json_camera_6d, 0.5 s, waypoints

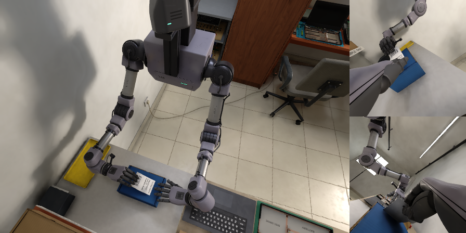R -199 316 952, 77 58 28, 54 -33 -78, 0, tips 15 41 123, 21 53 125, 5 52 125, -11 49 121, -29 50 109. L 2 404 972, -15 50 85, 94 33 -3, 29, tips 56 -104 74, 30 -143 97, 5 -153 102, -20 -144 98, -44 -122 85. Base. Camera 1921, 1 -54 -84
{"right": {"position": [-0.199, 0.316, 0.952], "rotation": [0.353, -0.748, 0.563, 0.535, -0.332, -0.777], "gripper": 0.000, "thumb": [0.015, 0.041, 0.123], "index": [0.021, 0.053, 0.125], "middle": [0.005, 0.052, 0.125], "ring": [-0.011, 0.049, 0.121], "little": [-0.029, 0.050, 0.109]}, "left": {"position": [0.002, 0.404, 0.972], "rotation": [0.302, -0.799, 0.519, 0.942, 0.334, -0.034], "gripper": 0.029, "thumb": [0.056, -0.104, 0.074], "index": [0.030, -0.143, 0.097], "middle": [0.005, -0.153, 0.102], "ring": [-0.020, -0.144, 0.098], "little": [-0.044, -0.122, 0.085]}, "base": [0.000, 0.000, 0.000]}

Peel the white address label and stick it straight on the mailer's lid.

{"right": {"position": [-0.214, 0.326, 0.975], "rotation": [0.348, -0.750, 0.563, 0.590, -0.291, -0.753], "gripper": 0.000, "thumb": [0.015, 0.046, 0.122], "index": [0.021, 0.048, 0.123], "middle": [0.005, 0.049, 0.123], "ring": [-0.011, 0.049, 0.121], "little": [-0.029, 0.050, 0.109]}, "left": {"position": [-0.032, 0.403, 0.997], "rotation": [0.302, -0.799, 0.519, 0.942, 0.334, -0.034], "gripper": 0.030, "thumb": [0.055, -0.104, 0.074], "index": [0.030, -0.144, 0.097], "middle": [0.005, -0.153, 0.102], "ring": [-0.020, -0.145, 0.097], "little": [-0.045, -0.122, 0.086]}, "base": [0.000, 0.000, 0.000]}
